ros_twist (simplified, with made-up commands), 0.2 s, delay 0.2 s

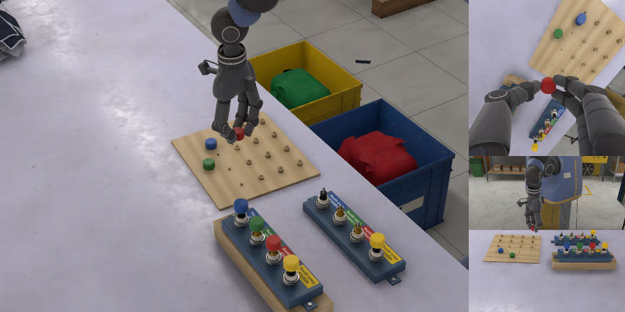R 577 -725 1091, -1 1 -100, -97 24 1, 19, tips 0 -22 176, 15 20 178, -15 19 178. Base. Camera 1848 -161 2124, -71 -32 -62, -38 92 -4

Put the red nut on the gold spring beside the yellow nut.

twist: {linear: {x: 0.131, y: 0.269, z: 0.008}, angular: {x: 0.00, y: -0.01, z: 2.15}}
gripper: {position: 0.004}
thumb: {thumb_x: 0.000, thumb_y: 0.000, thumb_z: 0.000}
index: {index_x: 0.000, index_y: 0.000, index_z: 0.000}
middle: {middle_x: 0.000, middle_y: 0.000, middle_z: 0.000}
cmd_vel: {linear: {x: 0.000, y: 0.000}, angular: {z: 0.00}}
